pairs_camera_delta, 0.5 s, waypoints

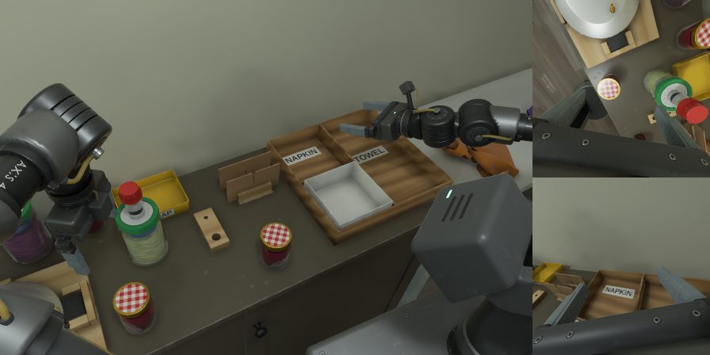R 232 -157 1069, -75 -20 63, 62 -56 55, 110. L -295 106 724, -3 68 73, 14 -73 67, 110. Base. Camera 855, 3 -69 -73

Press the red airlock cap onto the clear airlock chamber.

R: position x=+0 y=+0 z=+0 rotation rx=+0.0 ry=+0.1 rz=+0.0 | L: position x=-7 y=+40 z=-28 rotation rx=-0.4 ry=+0.0 rz=+0.1 | base forward=+0 left=+0 turn_left=+0.0
